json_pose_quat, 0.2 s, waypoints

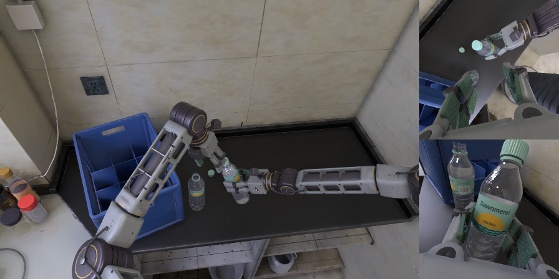R 667 84 137, 43 77 -47, 85 -52 -9, 55. L 612 181 351, 10 -29 -95, -59 -79 18, 60. Camera 55 265 1088, 66 -9 -75, -12 -99 1
{"right": {"position": [0.667, 0.084, 0.137], "rotation": [0.283, -0.758, -0.397, -0.432], "gripper": 0.055}, "left": {"position": [0.612, 0.181, 0.351], "rotation": [0.124, 0.942, -0.299, 0.091], "gripper": 0.060}}

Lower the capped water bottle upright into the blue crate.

{"right": {"position": [0.671, 0.079, 0.145], "rotation": [0.318, -0.712, -0.398, -0.483], "gripper": 0.052}, "left": {"position": [0.634, 0.142, 0.341], "rotation": [0.088, 0.926, -0.362, 0.063]}}
